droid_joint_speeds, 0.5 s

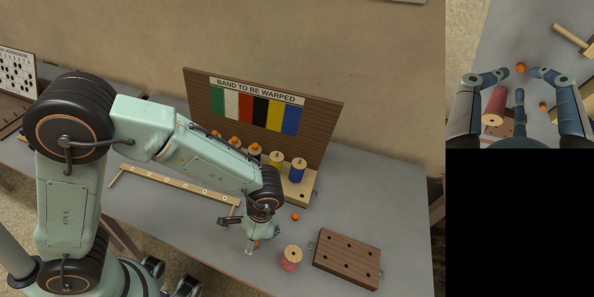R joints 56 12 116 12 47 -64, 217 -337 67, 0 1 -100, 100 0 0, 41, tips 0 -28 147, 24 14 147, -25 14 146. Torso joints 192. Base. Camera -60 -399 753, 59 31 -75, 43 -90 -4

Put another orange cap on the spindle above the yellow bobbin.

[-0.02, 0.07, 0.04, 0.02, -0.11, -0.01, 0.80, 0.000, 0.011, -0.004, -0.016, -0.008, -0.006, 0.013, -0.008, -0.006, 0.000, 0.000, 0.000, 0.000]
